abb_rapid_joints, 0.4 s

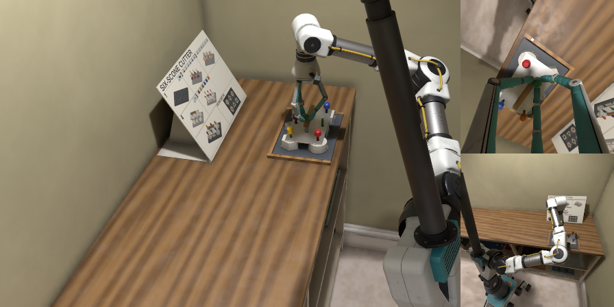R joints 153 63 -106 97 113 -110 17, 600 -422 122, 0 1 -100, 95 32 0, 17, tips 0 -15 198, 12 7 199, -14 8 199. Torso joints 123. Base. Camera -43 910 1074, 47 -66 -59, -84 -53 -7
MoveAbsJ [152.8,62.8,-105.7,96.8,112.5,-110.5,16.7], vmax, fine, tool0;
g_MoveTo 16.6;
Set_thumb [0.0,-14.9,198.5];
Set_index [11.6,6.7,199.4];
Set_middle [-13.7,7.6,199.5];
Set_torso [123.4];
Set_base [0.0,0.0,0.0];

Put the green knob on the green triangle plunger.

MoveAbsJ [155.1,68.6,-106.8,93.1,108.3,-115.0,9.1], vmax, fine, tool0;
g_MoveTo 1.7;
Set_thumb [0.0,-7.6,196.1];
Set_index [-0.2,1.2,195.3];
Set_middle [-1.6,0.7,194.9];
Set_base [0.1,-0.1,0.0];
